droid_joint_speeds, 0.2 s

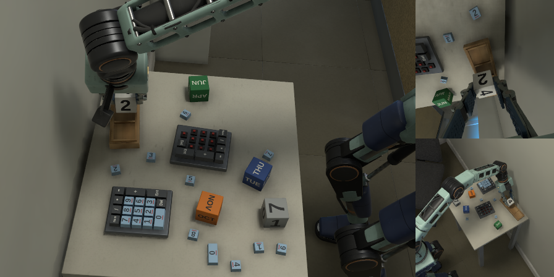R joints -18 68 -12 52 -15 65 106, 691 30 86, 4 -43 -90, 100 9 0, 39. Torso joints 380. Camera 564 632 800, -4 -58 -81, -100 -3 6

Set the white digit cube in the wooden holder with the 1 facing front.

[-0.05, 0.14, -0.05, -0.18, -0.06, 0.08, 0.03, 0.78, 0.000]
